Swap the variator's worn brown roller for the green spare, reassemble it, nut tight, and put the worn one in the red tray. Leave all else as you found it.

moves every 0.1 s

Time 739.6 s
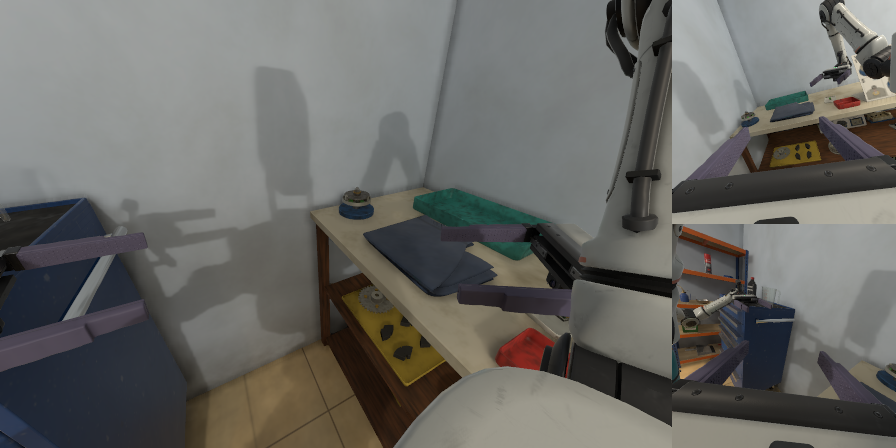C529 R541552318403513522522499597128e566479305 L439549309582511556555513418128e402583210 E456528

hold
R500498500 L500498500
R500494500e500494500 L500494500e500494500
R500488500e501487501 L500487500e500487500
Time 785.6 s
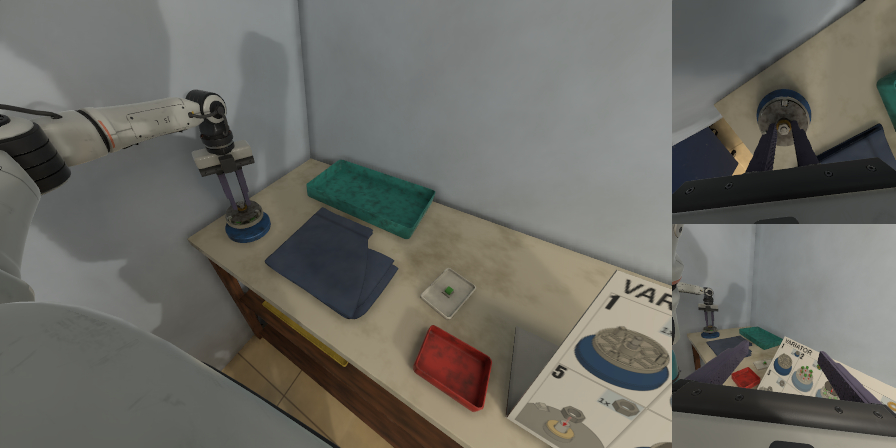C544 R601545221489513598599499511128e597473194 L431609382500600500590500544027e400535314 E526544

L499500500500554500500
L500500500500554500500
L500500500500554500500e500497499
L500500500500554500500
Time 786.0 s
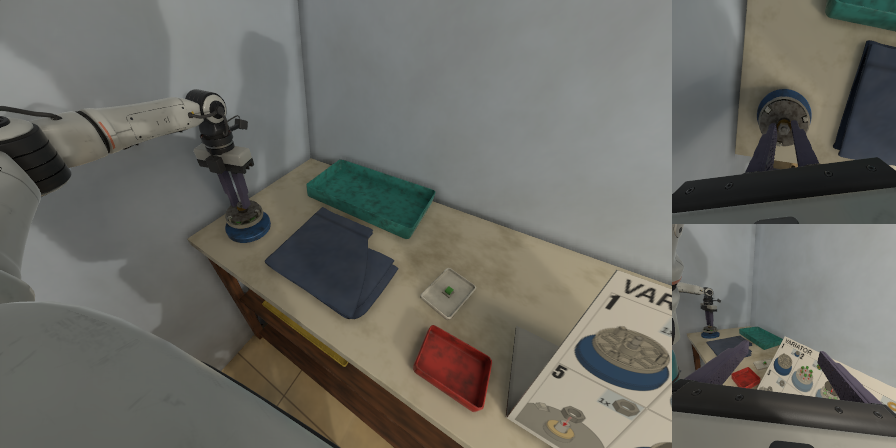C544 R601545221489513598599499512128e597473194 L431609382500600500593500463027e400535314 E526544

L500499500500554500500
L500500500500553500500
L500500500499553500500
L500500500499554500500
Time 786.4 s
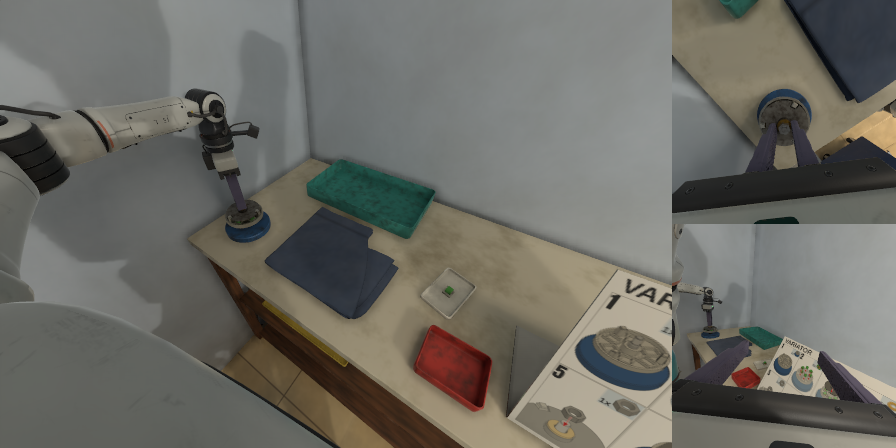C544 R601545221489513598599499511128e597473194 L431609382500600500535500407027e400535314 E526544

L500500500500554500500
L500501500500554500500
L500501500500554500500e500497499
L500500500500554500500
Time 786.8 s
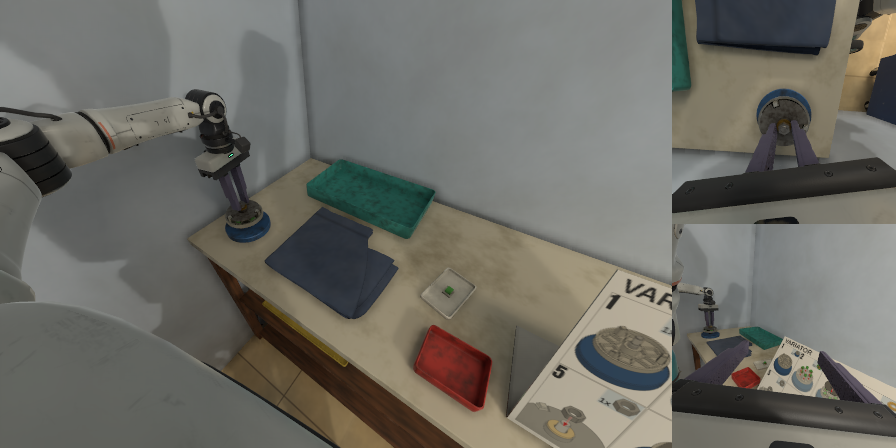C544 R601545221489513598599499511128e597473194 L431609382500600500454500411027e400535314 E526544

L500499500500554500500
L500500500500553500500
L500500500500548500500
L500500500499541500500
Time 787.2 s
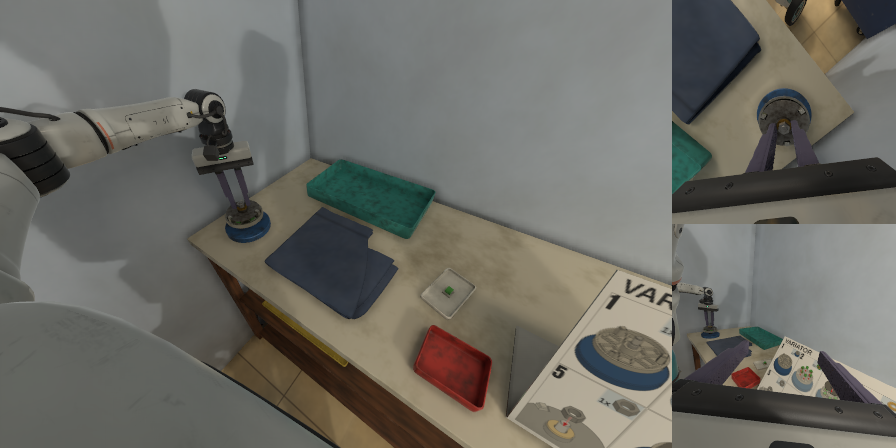C544 R601545221489513598599499511128e597473194 L431609382500600501404500471027e400536314 E526544

L500500500500524500500
L501500500500508500500
hold
L500500500500500500480
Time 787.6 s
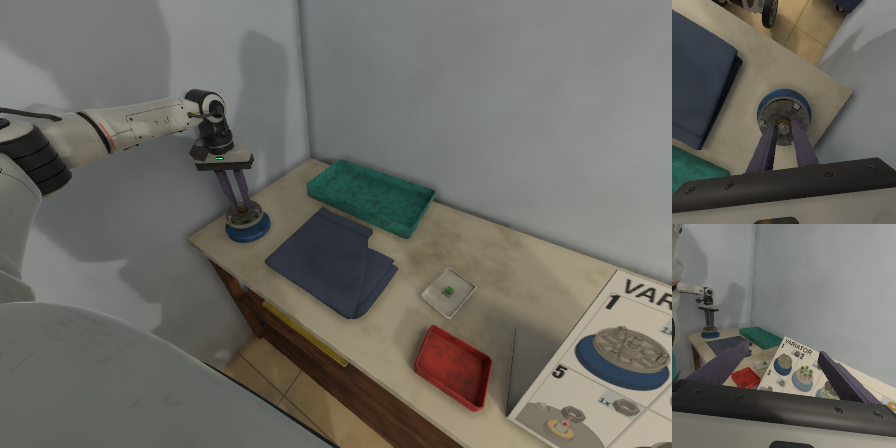C544 R601545221489513598599499511128e597473194 L431609382500600500400500492027e400536314 E526544

hold
hold
hold
hold
hold
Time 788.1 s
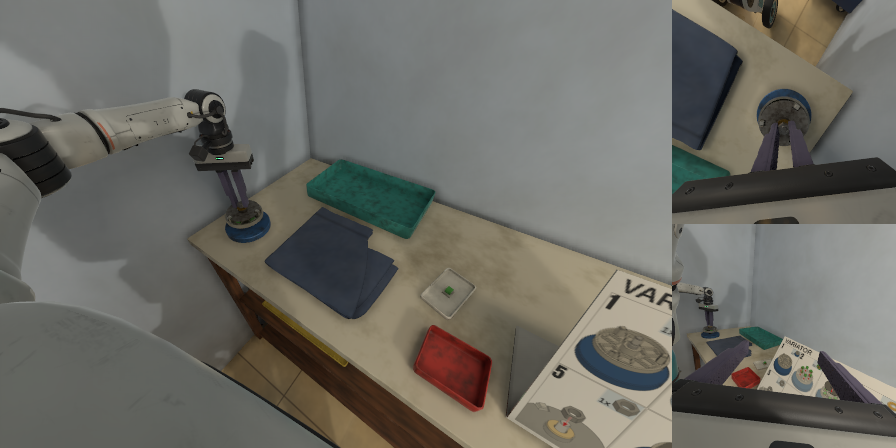C544 R601545221489513598599499511128e597473194 L431609382500600500400500492018e400536314 E526544

L500500500500485500500
L500500500500469500500
L500500500500458500500
L500500500500450500500e501496500
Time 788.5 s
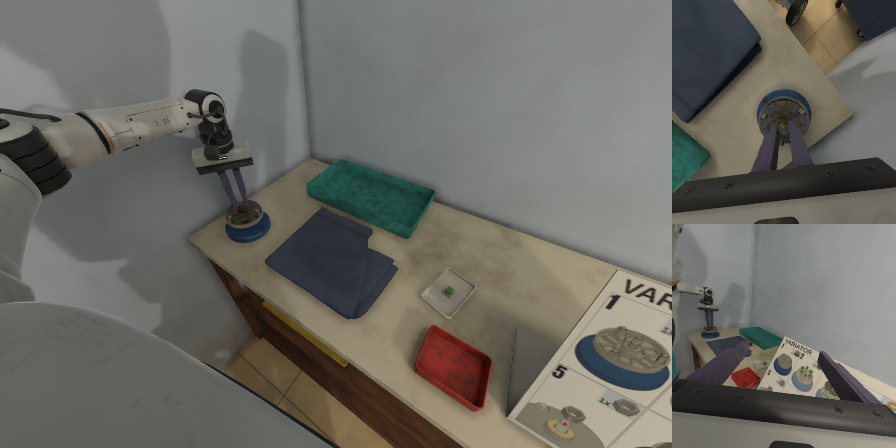C544 R601545221489513598599499511128e597473194 L431609382500600500412500453018e400536314 E526544

L500500500500447500500
L500500500500446500500
L500500500500446500500
L500500500500446500500
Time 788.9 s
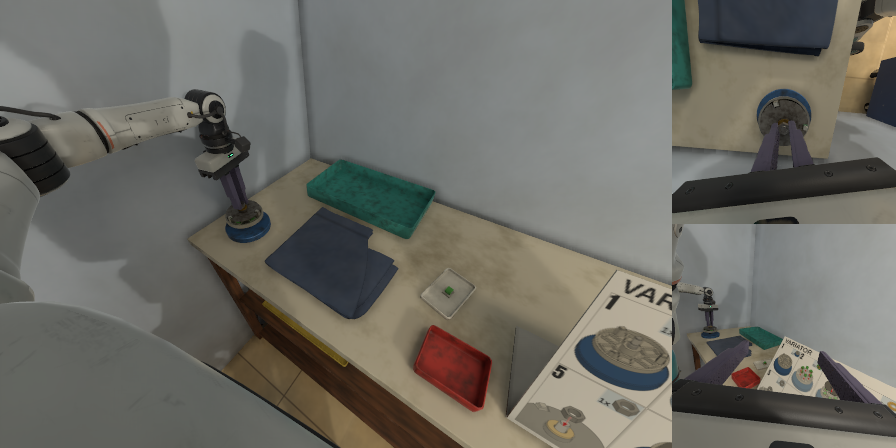C544 R601545221489513598599499511128e597473194 L431609382500600500475500403018e400535314 E526544

L500500500500446500500
L500500500500446500500
L500500501500446500500
L500500501500446500500e502497501
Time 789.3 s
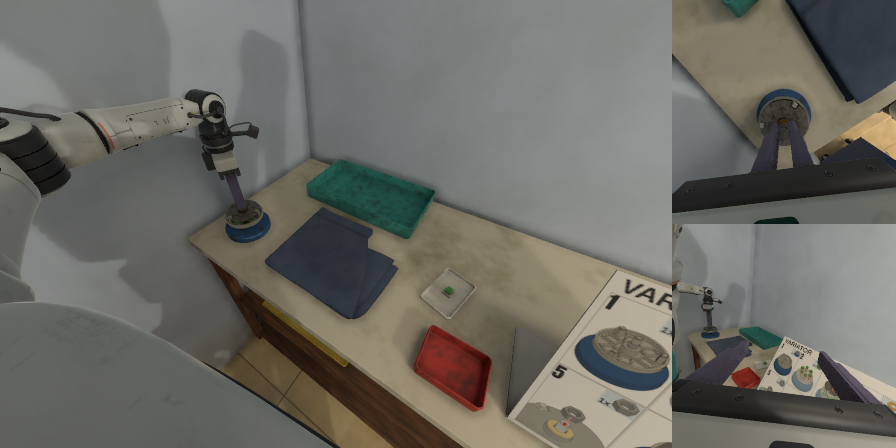C544 R601545221489513598599499511128e597473194 L431609382500600500555500417018e400536314 E526544

L500500501500446500500
L500500501500446500500
L500500501500446500500
L500500501500446500500
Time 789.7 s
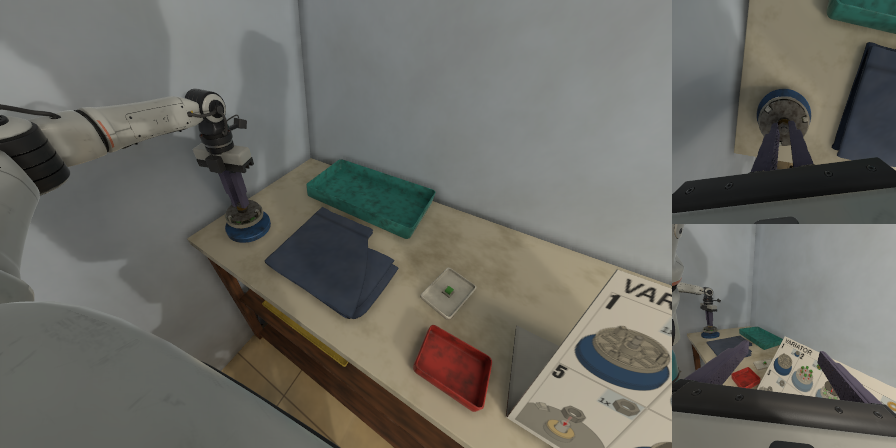C544 R601545221489513598599499511128e597473194 L431609382500600500599500485018e400535314 E526544

L500500501500446500500
L500500501500446500500e500497499
L500500501500446500500
L500500501500447500500
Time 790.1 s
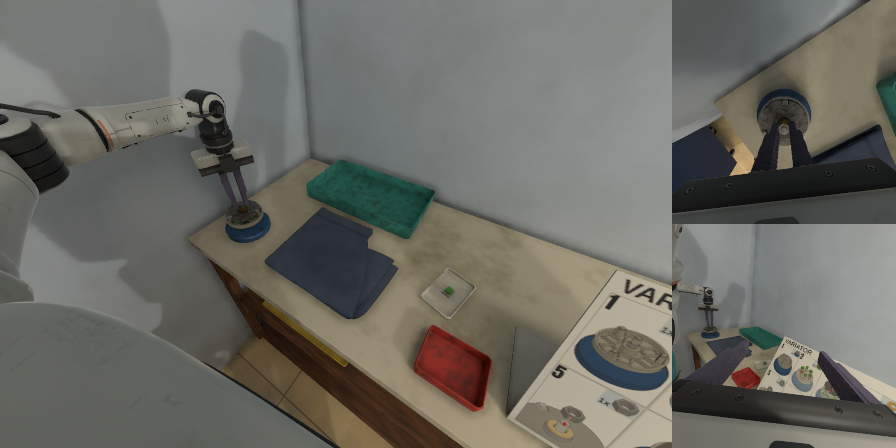C544 R601545221489513598599499511128e597473194 L431609382500600500578500563018e400535314 E526544

L500500501500447500500
L500500501500446500500
L500500501500446500500
L500500501500446500500e500497499
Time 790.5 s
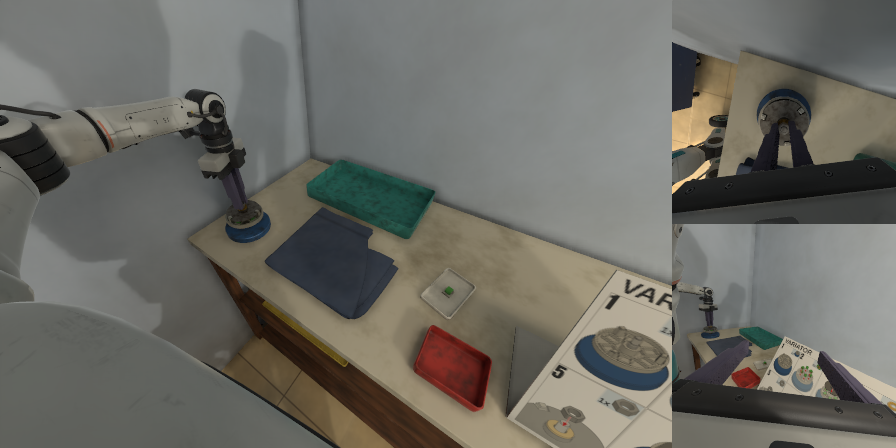C544 R601545221489513598599499511128e597473194 L431609382500600500506500600018e400535314 E526544

L499500500500446500500
L500500500500447500500
L500500500500455500500
L500500500500465500500
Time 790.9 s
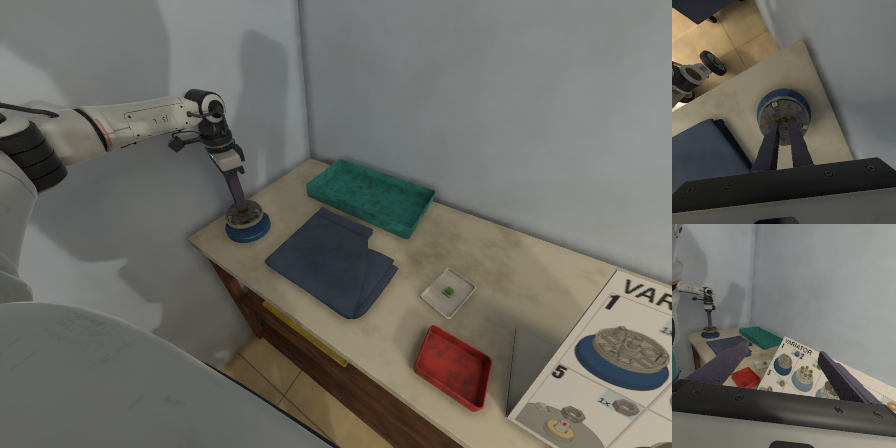C544 R601545221489513598599499511128e597473194 L431609382500600500434500575018e400534314 E526544

L500498500500480500500
L500497500
L500497500
hold
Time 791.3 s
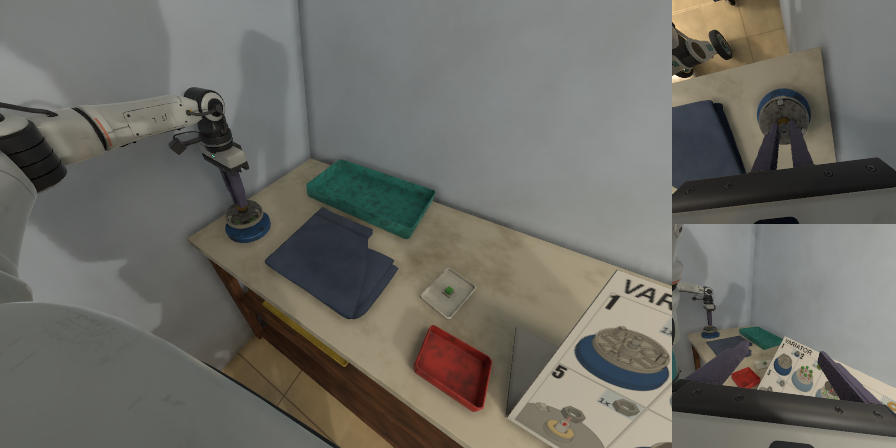C544 R601545221489513598599499511128e597473194 L431608382500600500422500562018e400534314 E526544

hold
hold
L500492500500501500500
L501484500500506500500
L505482501500522500500
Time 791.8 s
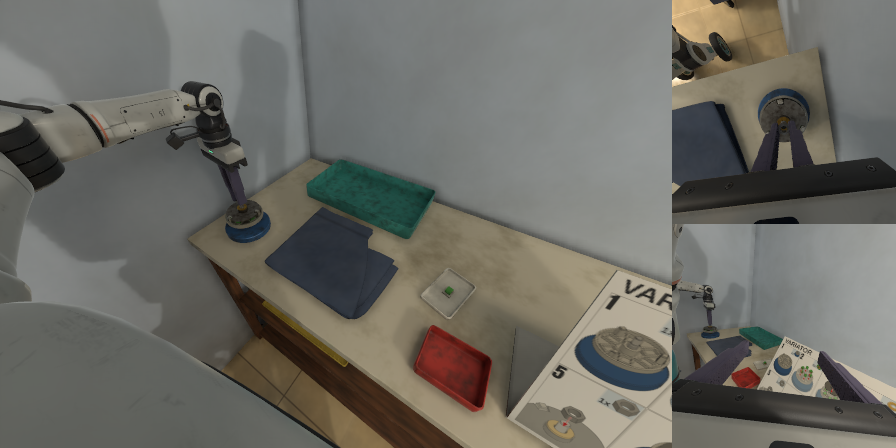C544 R601545221489513598599499511128e597473194 L431604382500600501425500566018e400533314 E526544

L510487502499539500500
L518500505500546501500e513496508
L525513506500548501500
L528520507500549500500
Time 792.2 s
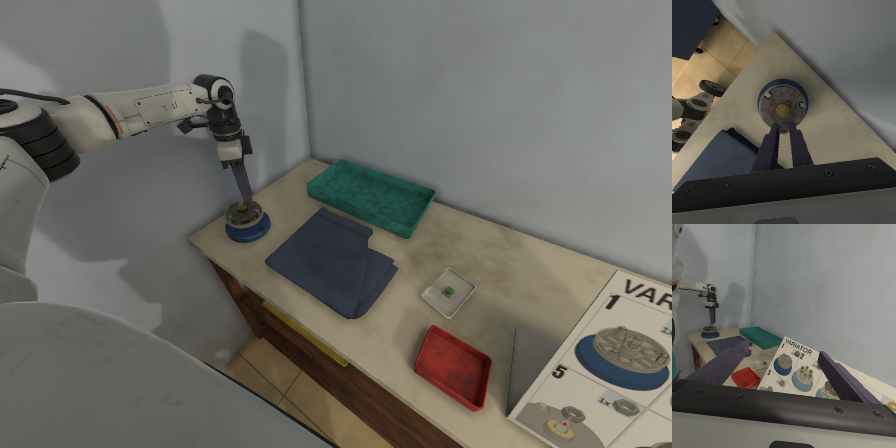C544 R601545221489513598599499511128e597473194 L439604384500600500481500598018e406532317 E526544

L529525507500549499500
L530526507501549499500
L530526507501549500500
L528527507501549500500
